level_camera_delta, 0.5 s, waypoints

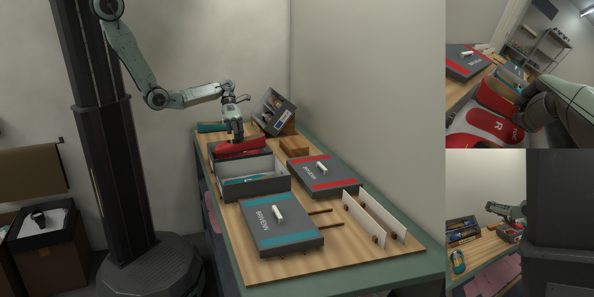R 26 623 1462, 6 97 -25, 5 -26 -97, 0, tips 20 46 148, 31 64 150, 8 64 150, -14 51 68. Base. Camera 767, -3 41 91, 100 7 0

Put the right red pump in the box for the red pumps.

R503534499499500502500t501512496i499494498m499493497r500500500 B500500500
